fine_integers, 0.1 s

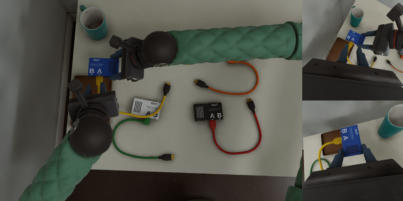R 753 -348 113, 50 38 -78, 61 -80 0, 55. L 725 -257 208, 49 -44 -75, -65 -76 2, 26. Camera 492 -199 1016, 12 -15 -98, -78 -63 0
75291,-34784,11263,-26340,-8877,-9253,5466,72497,-25681,20795,25480,-9320,9570,2588

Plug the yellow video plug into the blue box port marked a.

75210,-30786,10272,-26311,-8879,-9273,4464,71757,-22395,23329,26342,-8120,9656,2588
